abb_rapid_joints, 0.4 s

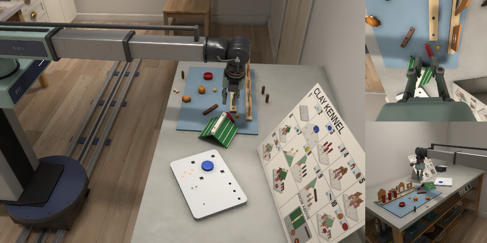R joints 7 93 253 227 10 -98 -95, 965 -66 105, -8 19 -98, 100 -1 -8, 22. Torso joints 615. Camera 936 -1012 826, -12 74 -66, 99 12 -4
MoveAbsJ [6.7,92.6,252.6,226.6,10.3,-98.1,-94.8], vmax, fine, tool0;
g_MoveTo 21.5;
Set_torso [614.7];

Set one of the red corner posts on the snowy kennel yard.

MoveAbsJ [7.4,90.1,257.9,232.4,13.5,-97.2,-117.8], vmax, fine, tool0;
